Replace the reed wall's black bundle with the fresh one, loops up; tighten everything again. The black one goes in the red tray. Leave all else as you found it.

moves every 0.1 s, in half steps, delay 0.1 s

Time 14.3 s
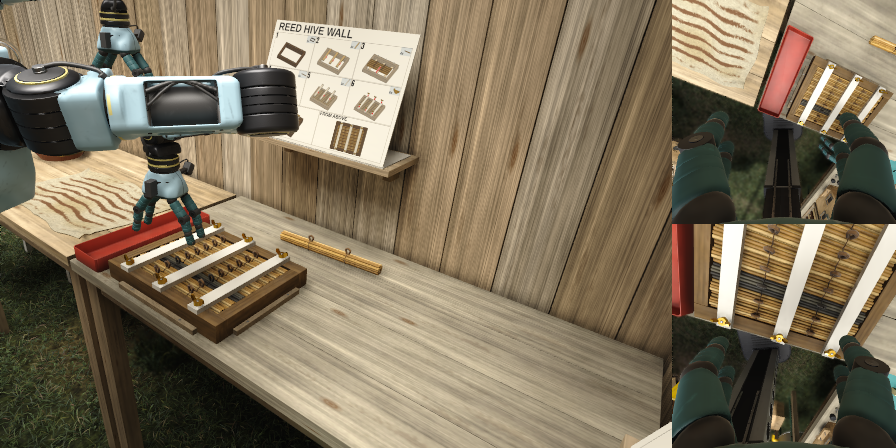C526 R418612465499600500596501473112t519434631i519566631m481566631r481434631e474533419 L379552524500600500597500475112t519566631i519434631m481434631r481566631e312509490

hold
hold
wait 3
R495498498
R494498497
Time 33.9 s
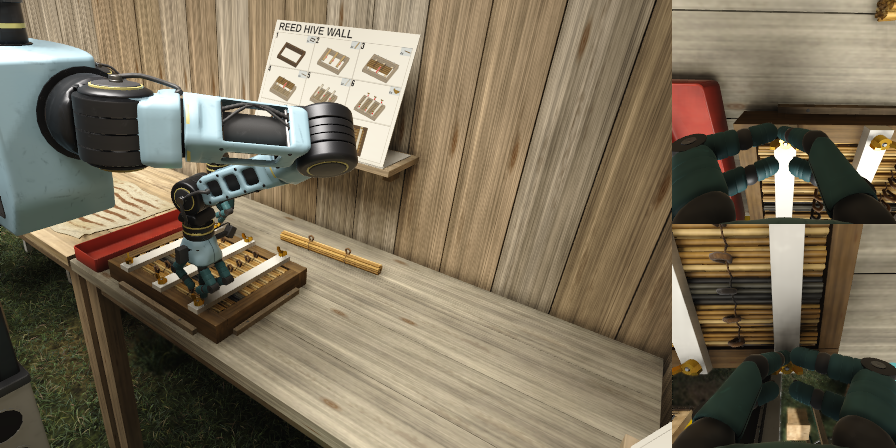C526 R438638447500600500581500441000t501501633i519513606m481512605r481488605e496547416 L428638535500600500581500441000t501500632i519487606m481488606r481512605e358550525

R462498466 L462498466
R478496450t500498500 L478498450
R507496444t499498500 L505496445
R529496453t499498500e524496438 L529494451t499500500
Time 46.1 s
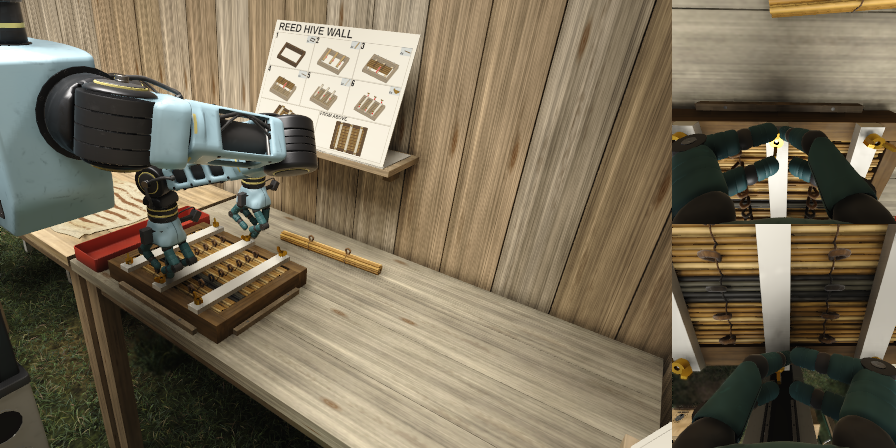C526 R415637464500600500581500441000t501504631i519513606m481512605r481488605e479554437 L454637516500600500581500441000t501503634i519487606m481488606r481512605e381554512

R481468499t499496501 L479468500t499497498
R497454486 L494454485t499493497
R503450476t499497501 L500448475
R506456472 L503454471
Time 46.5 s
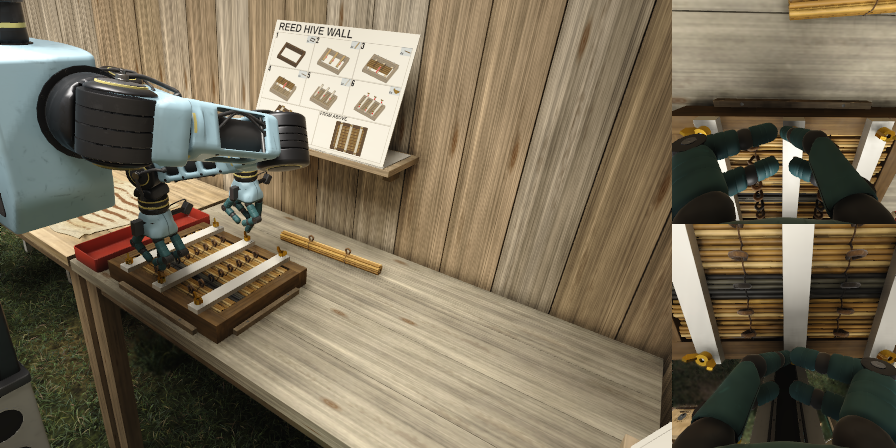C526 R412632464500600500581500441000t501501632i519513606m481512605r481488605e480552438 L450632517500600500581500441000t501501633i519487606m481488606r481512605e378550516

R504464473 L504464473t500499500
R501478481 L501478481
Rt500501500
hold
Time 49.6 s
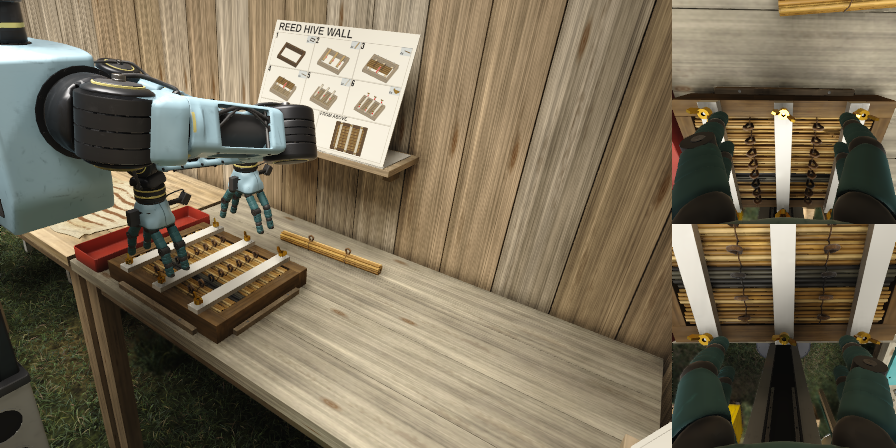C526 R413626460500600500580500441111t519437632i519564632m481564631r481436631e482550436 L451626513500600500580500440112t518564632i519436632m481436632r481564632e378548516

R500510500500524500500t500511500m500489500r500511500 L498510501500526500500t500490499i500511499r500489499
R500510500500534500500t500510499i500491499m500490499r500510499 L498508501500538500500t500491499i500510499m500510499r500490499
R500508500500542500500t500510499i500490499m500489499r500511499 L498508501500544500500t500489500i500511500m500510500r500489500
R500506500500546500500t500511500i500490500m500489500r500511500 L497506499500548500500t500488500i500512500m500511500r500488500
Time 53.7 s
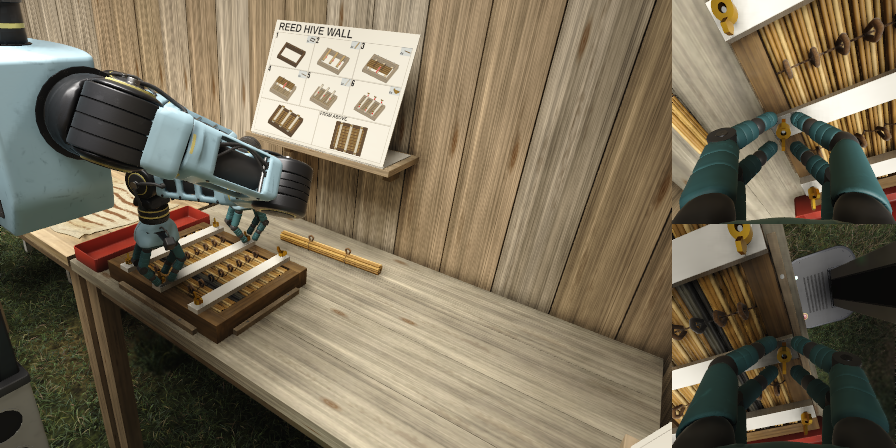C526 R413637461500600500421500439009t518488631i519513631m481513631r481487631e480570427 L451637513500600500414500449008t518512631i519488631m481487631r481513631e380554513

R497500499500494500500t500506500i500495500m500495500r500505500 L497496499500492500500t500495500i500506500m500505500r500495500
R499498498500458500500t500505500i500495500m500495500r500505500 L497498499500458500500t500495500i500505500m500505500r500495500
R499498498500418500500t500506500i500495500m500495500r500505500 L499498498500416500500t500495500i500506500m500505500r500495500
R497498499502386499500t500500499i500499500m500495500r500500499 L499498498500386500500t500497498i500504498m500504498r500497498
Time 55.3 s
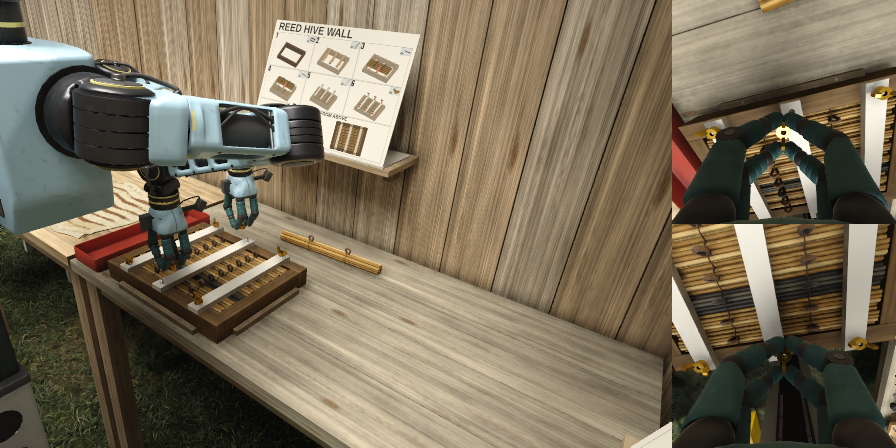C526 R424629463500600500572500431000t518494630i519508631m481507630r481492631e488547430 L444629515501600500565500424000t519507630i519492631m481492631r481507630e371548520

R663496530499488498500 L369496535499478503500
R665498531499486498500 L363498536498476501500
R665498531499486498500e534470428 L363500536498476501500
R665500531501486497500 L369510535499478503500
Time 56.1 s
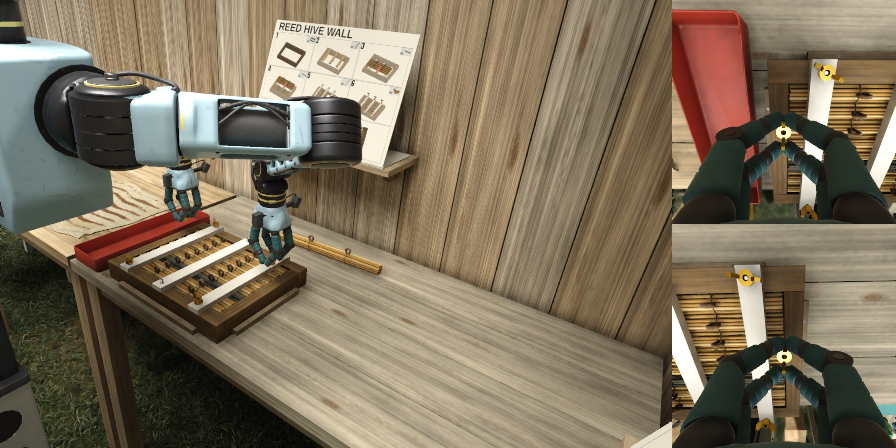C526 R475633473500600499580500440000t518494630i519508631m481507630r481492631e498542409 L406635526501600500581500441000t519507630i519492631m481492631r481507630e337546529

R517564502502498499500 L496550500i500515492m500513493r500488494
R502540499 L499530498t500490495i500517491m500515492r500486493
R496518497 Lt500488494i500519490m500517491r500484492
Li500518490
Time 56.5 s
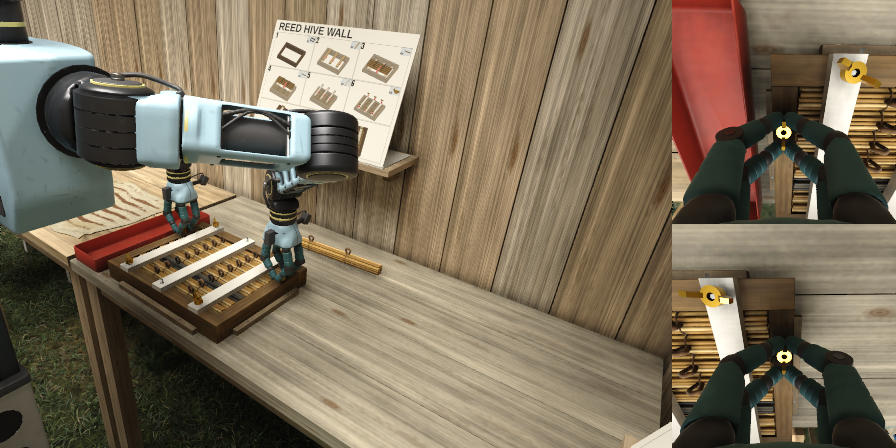C526 R477641474500600500581500441000t518494630i519508631m481507630r481492631e497546411 L406641526500600500581500441000t519507631i519493631m481492631r481507630e339549528

hold
hold
hold
Rt500506498i500489496m500491496r500510496 Lt500494497i500510495m500509496r500492496
Rt500499500i500499500m500499500r500499500 Lt500501500i500500501m500499500r500501500
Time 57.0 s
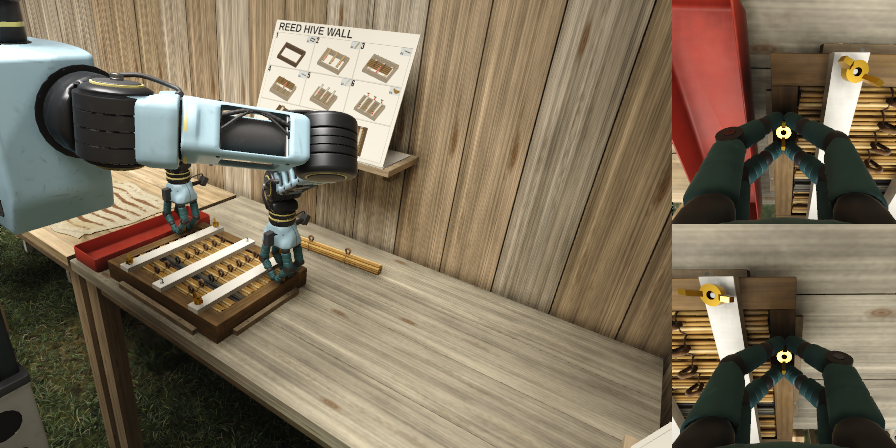C526 R477641474500600500581500441000t518494630i519508631m481507630r481492631e497547411 L406641526500600500581500441000t519507631i519492631m481492631r481507630e339549528

Rt500498500i500502500m500502500r500498500 Lt500502500i500498500m500498500r500502500
Rt500496500i500504500m500504500r500496500 Lt500504500i500496500m500496500r500504500
Rt500493499i500507499m500507499r500494499 Lt500506500i500493499m500494500r500507500
Rt500493500m500507500r500493500 Lt500506500m500494500
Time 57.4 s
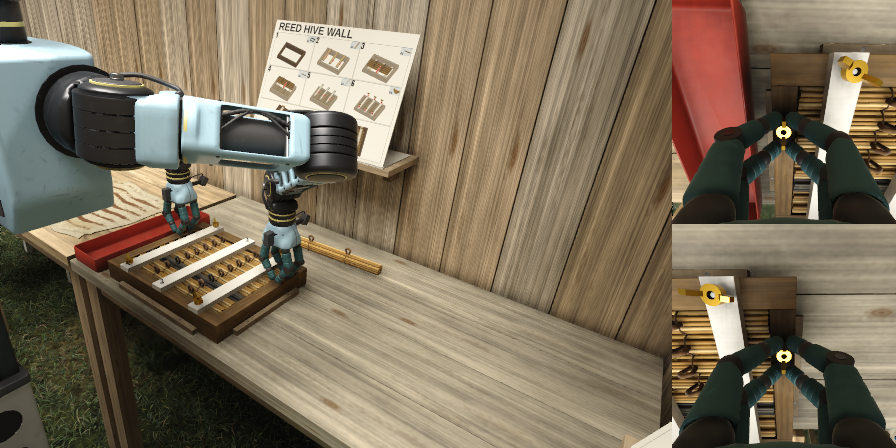C526 R477641474500600500581500441005t518491631i519511632m481510631r481489631e497547411 L406641526500600500581500441005t519510631i519489631m481489631r481510631e339549528

Ri500503499m500505500r500496500 Li500496500m500496500
Ri500501500
R499482498500506500500 L499486498500512500500
R498450496500518500500 L499464498500534500500e497478504
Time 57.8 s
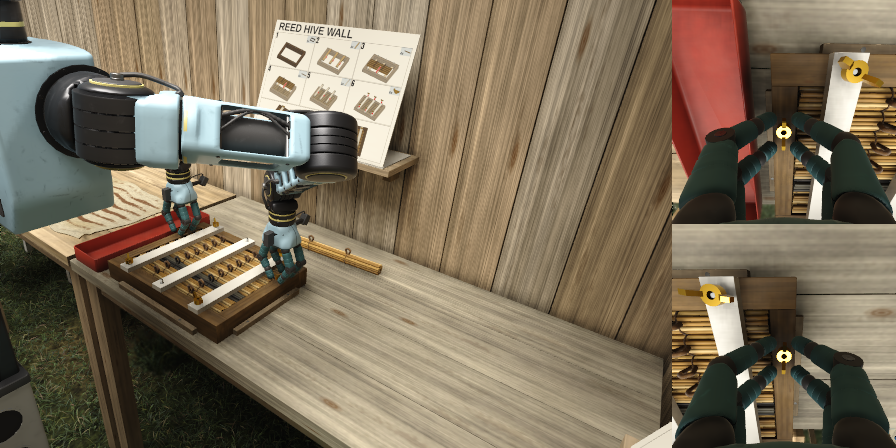C526 R477641474500600500581500441015t518485631i519516631m481515631r481484631e497546411 L406641526500600500581500441015t519515631i519485631m481484631r481515631e339549528

R482430487500544500500 L502446499500564500500e494464505
R457434466500578500500e511466474 L504440500500594500500
R428454445500606500500e508480473 L517448502500614500500
R410476432500622500500 L532462506500624500500
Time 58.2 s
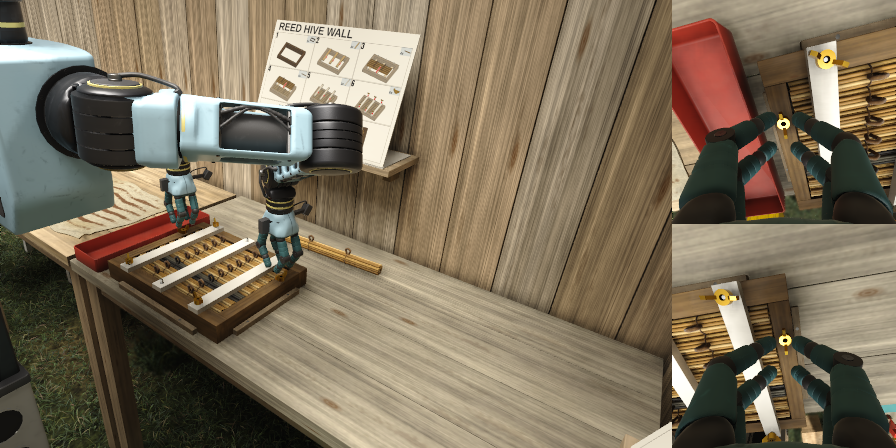C526 R473631471500600501560501420015t518485631i519516631m481516631r481484631e499541406 L407633526500600500552500414015t519516631i519485631m481484631r481515631e338543529

R402490425498628501500 L548476509500626500500
R398498422498628501500 L556488511500628500500
R398500422498626501500 L558494512500628500500
R396500423499626503500e496532497 L558498512499628498500
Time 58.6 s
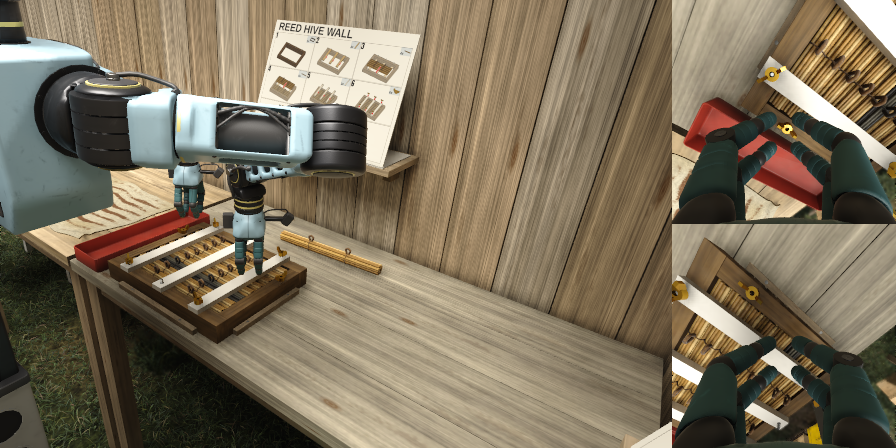C526 R457629459501600501491501400015t518484631i519516631m481516631r481484631e500544403 L415629528500600500480500402015t519516631i519485631m481484631r481515631e346542529

R399504424499616503500 L556504511499626498500
R406514428499598503500 L553514511499626498500
R424530441498568501500 L542530507502604499500
R452546464500538500500 L527544504502566499500
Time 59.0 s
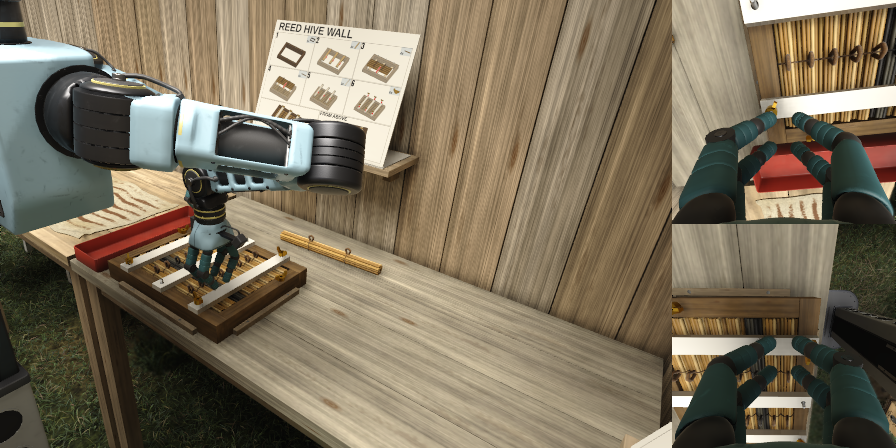C526 R441631446500600500433501426015t518485631i519516631m481516631r481484631e498552404 L424631530500600499419499441015t519516631i519485631m481484631r481515631e355545527

R477544483 L512544501
R492530493 L504528498
L499512498
hold
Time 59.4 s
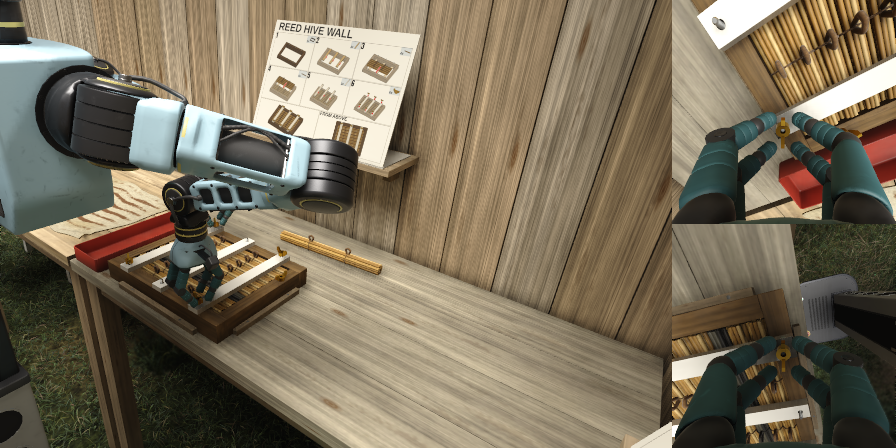C526 R437637443500600500425501434015t518484631i519516631m481516631r481484631e497556405 L427637531499600500409499458015t519516631i519485631m481484631r481515631e358548526

hold
hold
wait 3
L498498501
hold
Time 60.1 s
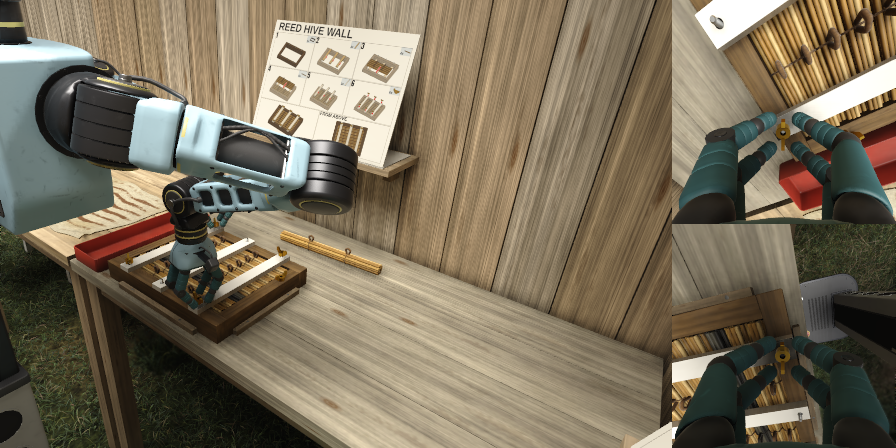C526 R437637443500600500425500434015t518484631i519516631m481516631r481484631e497556404 L427637531500600500409500458015t519516631i519485631m481484631r481515631e358548526

hold
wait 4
R498498501t500504500i500495500m500496500r500504500 Lt500496500i500505500m500504500r500496500
R501498502
Rt500505500i500495500m500496500r500504500 Lt500496500i500505500m500504500r500496500
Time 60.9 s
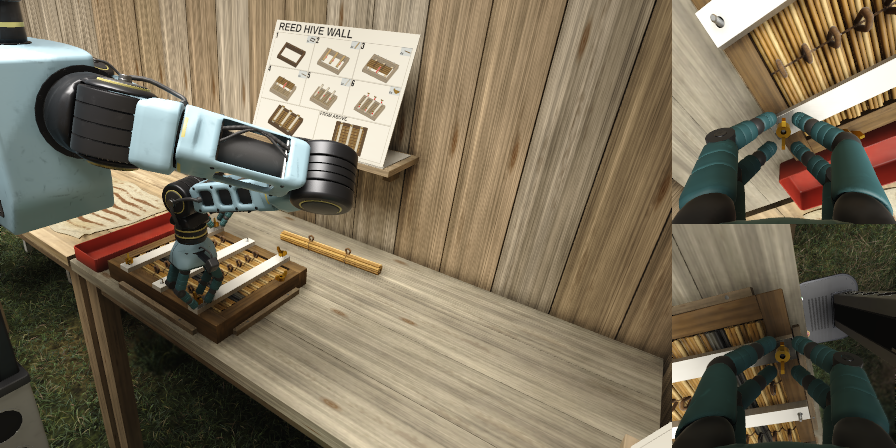C526 R437637443500600500425500434012t518486631i519514631m481514631r481486631e497556405 L427637531500600500409500458011t519514631i519486631m481486631r481514631e358548526

R500498500500494500500t500505500i500495500m500496500r500504500 L497498499500494500500t500495500i500505500m500504500r500496500
R499500498500458500500t500505500i500495500m500496500r500504500e502484512 L497498499500458500500i500505500m500504500r500496500
R497500499500416500500t500505500i500495500m500496500r500504500 L499498498500416500500t500495500i500505500m500504500r500496500
R497500499500384500500t500505500i500499499m500496500r500505500 L499500498500386500500t500500501i500505500m500499500r500496500e502498499
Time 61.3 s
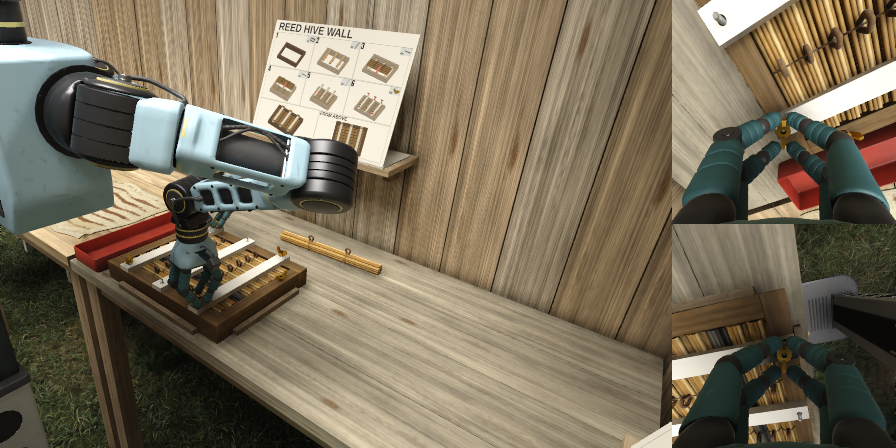C526 R437637443500600500434500425002t518492631i519510632m481510631r481490631e497554406 L427637531500600500415500447002t519509631i519491631m481489631r481509631e358549526

R497498499500372500500t500499500i500500499m500496500r500499500 L499500498500374500500t500500499i500500499r500496501
R499500498500370500500t500501500i500497499m500498500r500501500e499460532 L497500499500370500500t500496498i500505497m500505498r500496498
R499498498500372500500t500506498i500488496m500493497r500508497 L497498499500370500500t500490495i500511494m500514494r500490494
R500494500499382498500t500511495i500482492m500487493r500517492 L497494499500380500500t500486494i500518491m500521491r500484491
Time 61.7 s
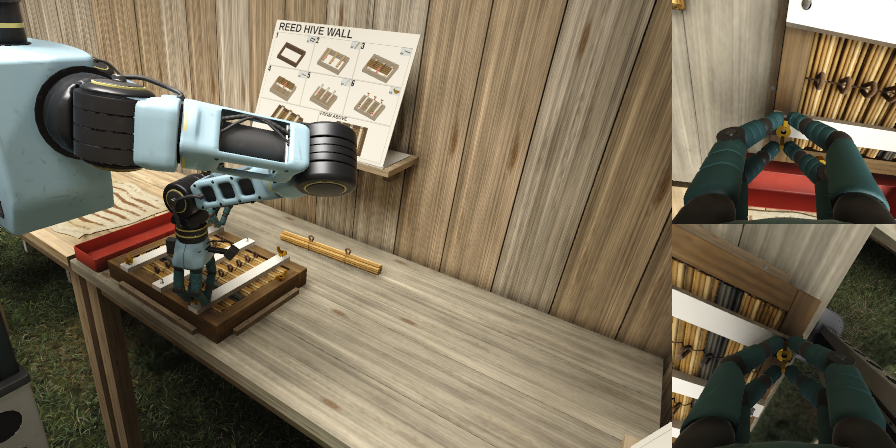C526 R437637443500600500501500400002t518492632i519510632m481507631r481490632e497548411 L427637531500600500472500404001t519509631i519493631m481489631r481506631e358548526

R499490498499394498500t500514493i500478489m500482490r500521489e498474517 L499488498500392500500t500486493i500519490m500520490r500483490
R499482498500404500500r500519490e498480505 L499482498502404499500t500487494m500518491
R500476500500416500500e503476501 L497476499500414500500i500519490
R513464507500440500500 L496468500500434500500
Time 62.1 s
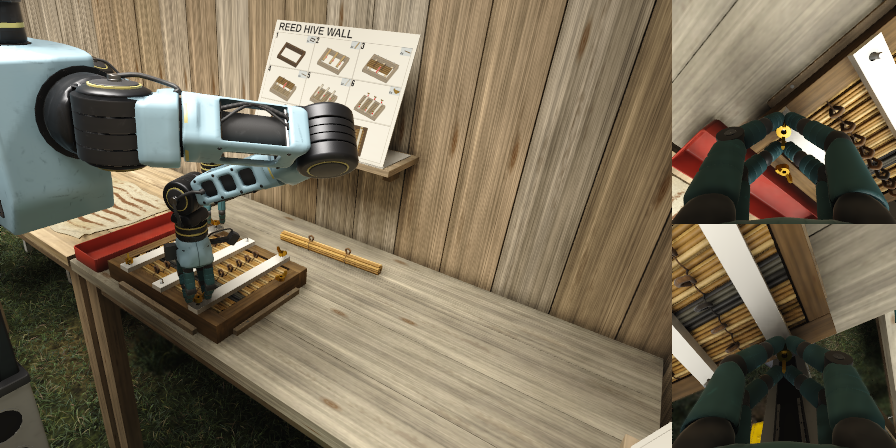C526 R437635443500600500560500420000t519494631i519509631m481507630r481492631e497543413 L427635531500600500534500406000t519508630i519493631m481492630r481506630e357547526

R529456516500466500500 L487462505500452500500
R566462540500482500500 L467464519500460500500
R601478560500488500500t500511494i500481491m500485492r500516492e517478446 L445478533500458500500t500490496i500517492m500515493r500486493
R627494573500488500500t500509496i500485493m500489494r500512494e513492448 L438506537500454500500t500492497i500514494m500512495r500489495
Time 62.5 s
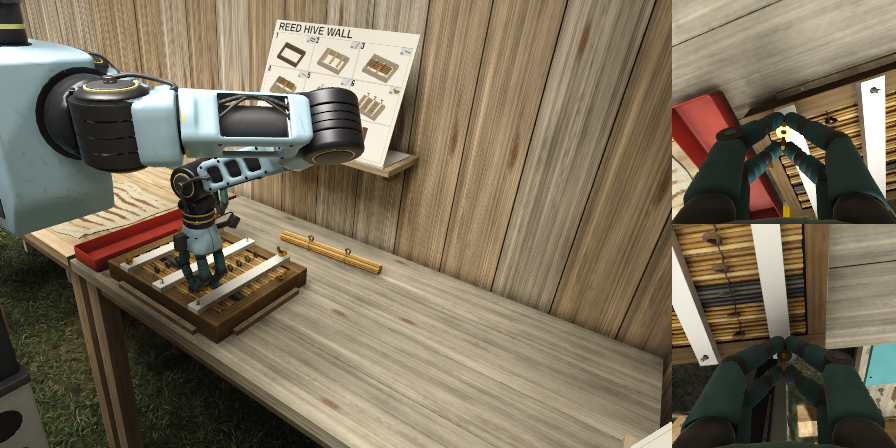C526 R444629447500600500576500435000t519494631i519509631m481507630r481492631e499537408 L424630533501600500561500421000t519508630i519493631m481492630r481506630e351544528

R632504575500488500500t500510495i500483492m500487493r500514493 L443532534501454502500
R608532559499490498500t500511494i500481490m500485492r500516492 L464552521499464503500t500491496
R572558539501492497500t500513493i500479489m500483491r500518491 L481556512501476502500r500488494
R534570518 L492550502
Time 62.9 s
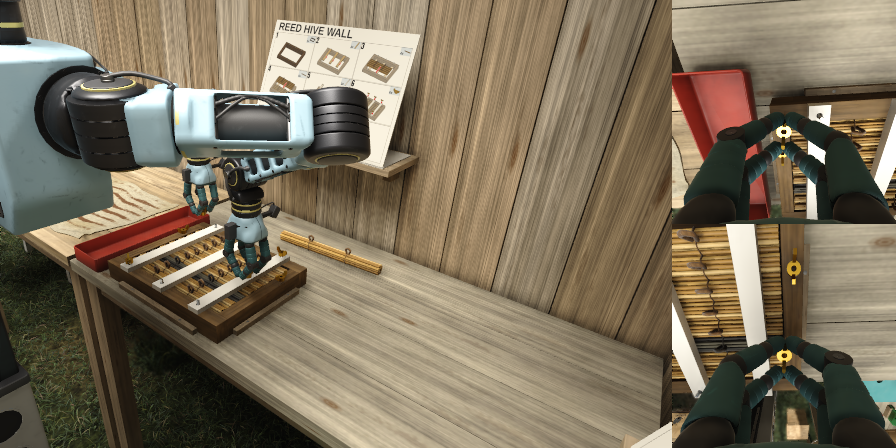C526 R464631459499600499580500440000t519494631i519509631m481507630r481492631e500539404 L416635538500600500579500438000t519508631i519493631m481491631r481506630e347547528

R512562505 L497538499t500490495i500516492m500514493r500486493
R500540500r500517491 L498522496t500488495i500518491m500516492r500485492
Lt500491496i500514493m500512494r500488494
Rt500511495i500482492m500485493r500514493
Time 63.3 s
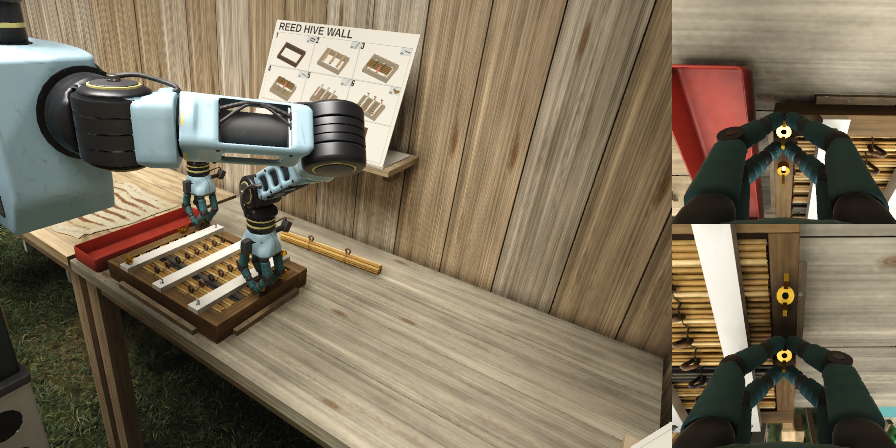C526 R467641461500600500581500441000t519494631i519509631m481507630r481493631e499543407 L415641539500600500581500441000t519508631i519493631m481492631r481506630e349549528

Rt500509496i500485493m500488494r500512494 Li500515493m500513494
Li500514493m500512494
hold
Rt500505498i500492497m500494497r500506497 Lt500495498i500507497m500506497r500494497
Rt500501500i500499500m500499500r500501500 Lt500501500i500501500m500500501r500501500
R499500498t500498500i500502500m500502500r500498500 Lt500502500i500498500m500498500r500502500
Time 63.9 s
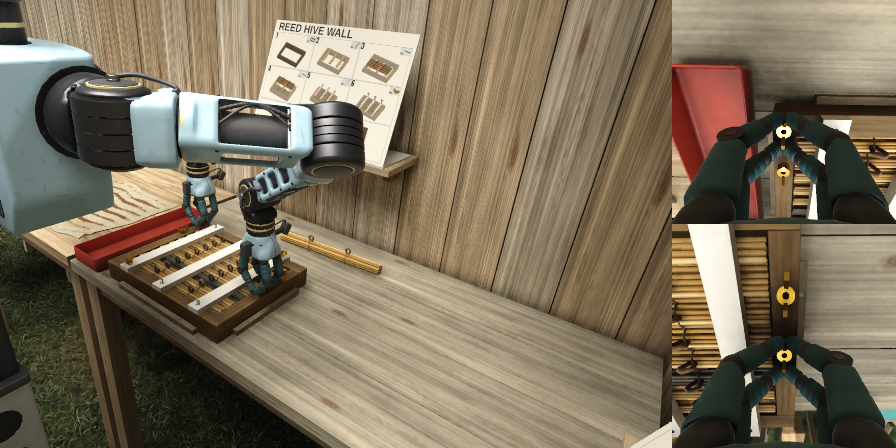C526 R467641461500600500581500441000t519494631i519509632m481507630r481492631e499543407 L415641539500600500581500441000t519508631i519493631m481491631r481507630e349549528

Rt500496500i500504500m500504500r500496500 Lt500504500i500496500m500496500r500504500
Rt500491499i500507499m500508499r500492499 Lt500506500i500492500m500493500r500507500
Rm500508500r500492500 Lt500506500i500492499m500494500r500507500
Rt500495500i500503499m500505500r500496500 Lt500503500i500495499m500497500
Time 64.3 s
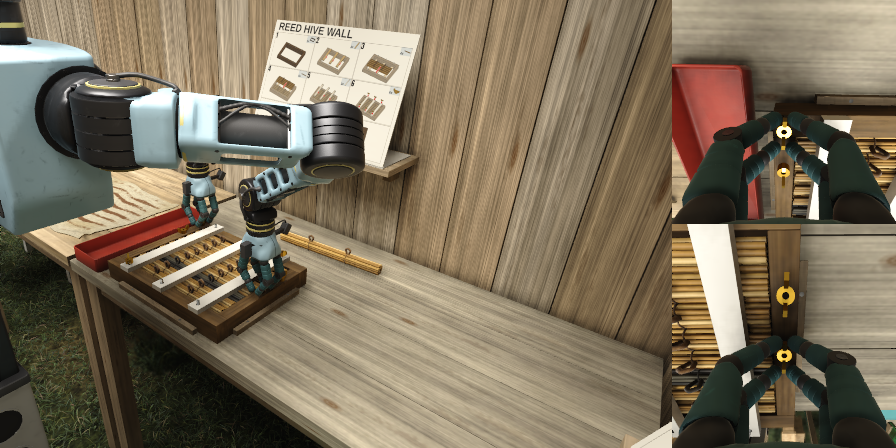C526 R467641461500600500581500441010t519487631i519514632m481512630r481487631e499543407 L415641539500600500581500441010t519514631i519488631m481486631r481512631e349550528

Li500498500
R498486496500506500500 L499480498499504498500
R499464498500514500500 L498448496499510498500
R500444504500536500500 L489430479500534500500
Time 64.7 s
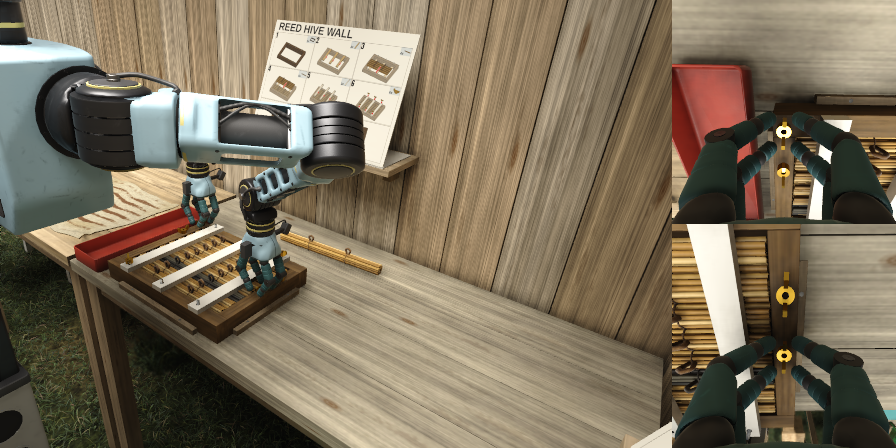C526 R467640461500600500580500440015t519484631i519516631m481516631r481484631e499542406 L415640539500600500580500440015t519515631i519484631m481484631r481516631e347548528

R502434517500564500500e503474492 L474432446500570500500e469456510
R506444533500588500500e498480513 L458454411500602500500
R512462553500598500500 L449474389498620501500
R516484569500602500500 L443490379499624503500
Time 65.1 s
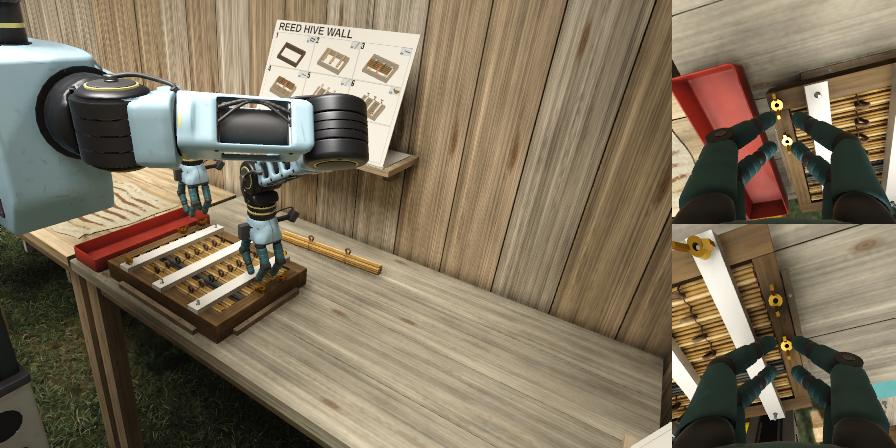C526 R468631464500600500552500415015t519484631i519516631m481516631r481484631e499538406 L411630529501600501549500413015t519515631i519484631m481484631r481516631e340541529

R518494577500602500500 L441498375499626503500
R519498578500604500500 L443500374499626503500
R518498577502604499500 L442500372498626501500
R517498575502604499500 L442500372498626501500
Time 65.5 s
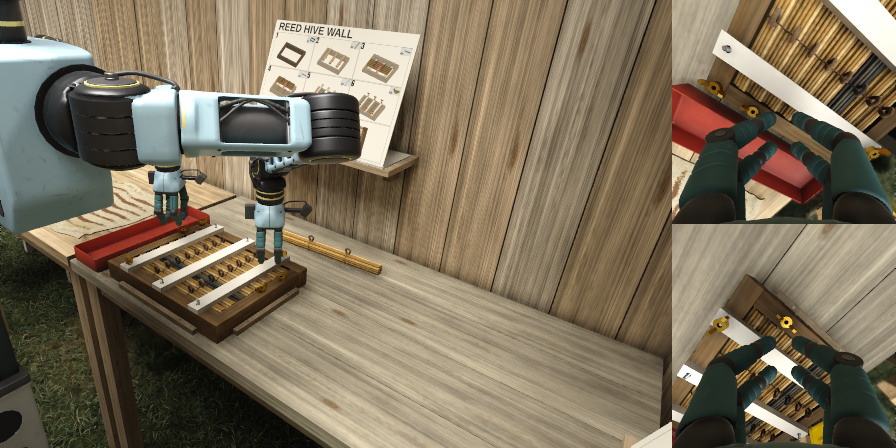C526 R471629477500600499494499400015t519484631i519516631m481516631r481484631e497541415 L402629509501600501479501402015t519515631i519484631m481484631r481516631e336540529

R518500577502602499500e473512557 L439500372498626501500e517496498
R516508573502592499500 L442506377499612503500e530496502
R515522567502576499500 L447516386499584503500
R513534550502552499500 L457530410499552503500
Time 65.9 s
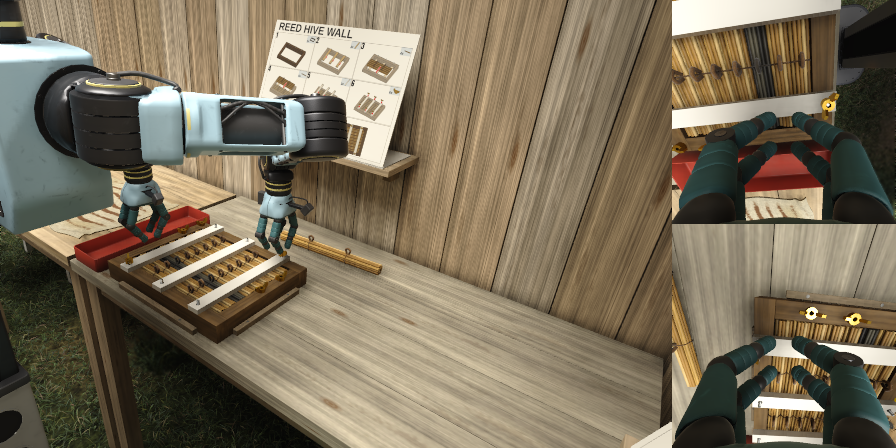C526 R474630490500600499440499420015t519484631i519516631m481516631r481484631e492544424 L393629488501600501421501439015t519515631i519484631m481484631r481516631e340540529

R508542528502528499500 L474546441
R503538510 L487544471
L494530489
hold
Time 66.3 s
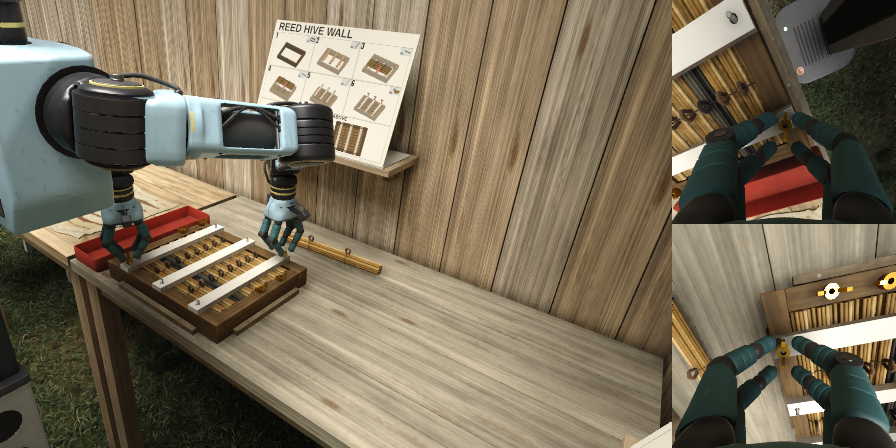C526 R475637496499600499427499432015t519484631i519516631m481516631r481484631e489548428 L389636478500600501412500452015t519515631i519484631m481484631r481516631e345545529

hold
hold
hold
hold
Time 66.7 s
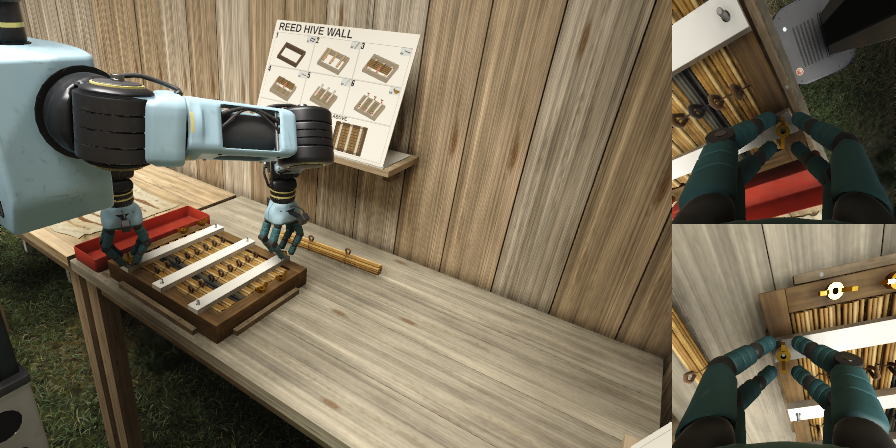C526 R475637496500600500427500431015t519484631i519516631m481516631r481484631e489548428 L388637478500600500412500452015t519515631i519484631m481484631r481516631e345545529

hold
Rt500505500i500496500m500496500r500504500 Lt500495500i500505500m500505500r500496500
R497498499 L501500497
Rt500505500i500496500r500504500 Li500506500
R498498501500492500500t500505500i500496500m500496500r500504500 L501500497500492500500t500495500i500506500m500505500r500496500
R499498498500456500500t500505500i500496500m500496500r500504500 L499498498500456500500t500495500i500506500m500505500r500496500
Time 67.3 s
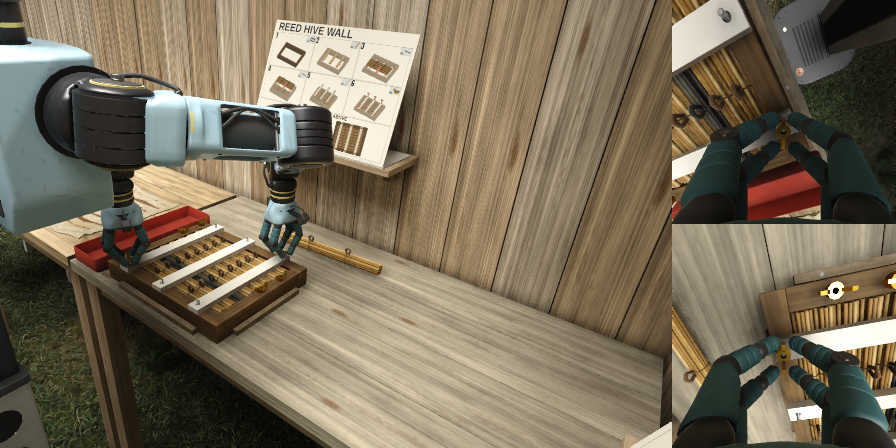C526 R475637496500600500427500431006t519489631i519512631m481512631r481488631e489548428 L389637478500600500412500452005t519511631i519489631m481489631r481512631e345546529

R499498498500416500500t500505500i500496500r500504500 L499498498500416500500t500495500i500506499m500505500r500496500
R499498498502386499500t500504500i500501500m500496500r500504500 L499498498499386498500t500501500i500501500m500500499r500496501
R499500498502374499500t499500500m500496501r500499500 L497500499499374498500t500501499m500499499r500496500
R499500498500370500500t500499500r500499500 L497500499500370500500t500496498i500505498m500505498r500498499
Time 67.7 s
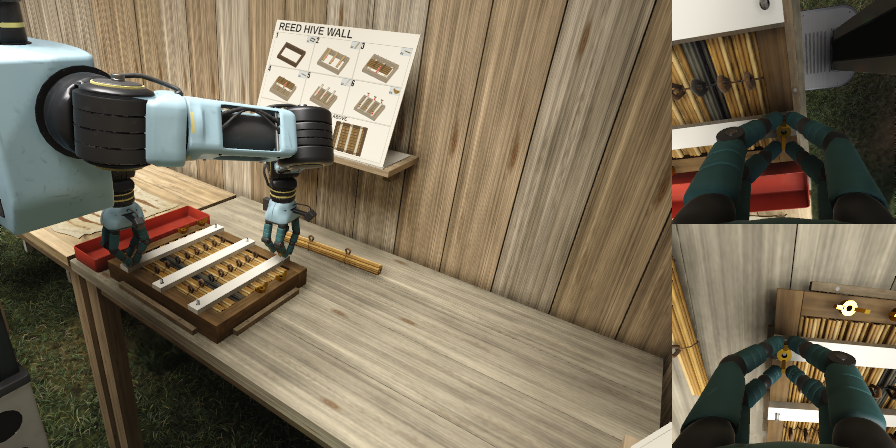C526 R475637496500600500467500406002t519494632i519512632m481509631r481491631e489548428 L389637478500600500444500417002t519510632i519492632m481490632r481508631e340551528

R498498496500370500500t500504498i500492497m500497498r500506497 L497500499500372500500t500489496i500512494m500514495r500493496
R499494498500380500500t500510496i500486494m500490494r500514494 L499496498500380500500t500486494i500519490m500520491r500486492e478524493
R499490498500392500500t500514493i500480490m500484490r500520490 L499490498500392500500t500486494i500522488m500520490r500482490
R499482498500404500500i500480490m500482490 L499482498502404499500m500518491
